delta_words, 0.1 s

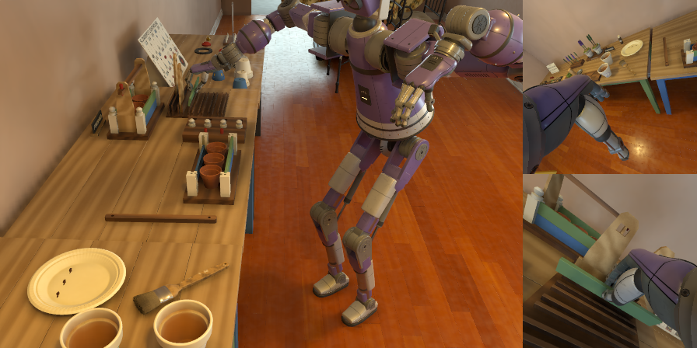R -271 781 1929, -31 95 1, -95 -31 3, 3, tips 16 40 124, 22 58 124, 4 58 123, -12 63 121. L 356 471 1036, 0 100 0, 83 0 55, 96, tips 15 12 123, 21 -106 124, 4 -106 125, -13 -107 122. Base. Camera 1663, 1 53 85, 100 -1 0

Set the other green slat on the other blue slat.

R right 9 up 12 near 14 close 3t502517493i499491496m500495498r500500500 L right 0 B500500500
